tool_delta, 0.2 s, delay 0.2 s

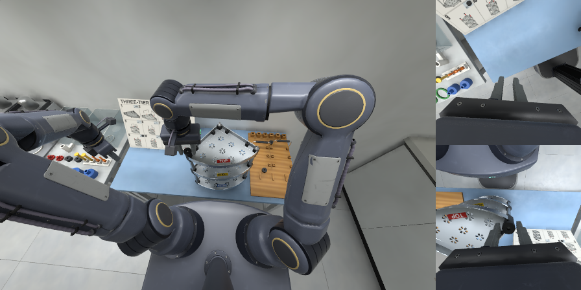R -108 443 266, 0 100 0, -100 0 -4, 35. L -446 553 304, 0 100 0, 82 0 -57, 20. Base. Camera 784, 0 84 55, 100 0 0

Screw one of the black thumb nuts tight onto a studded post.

R500500501500500442465 L500500500500500500500 B500500500
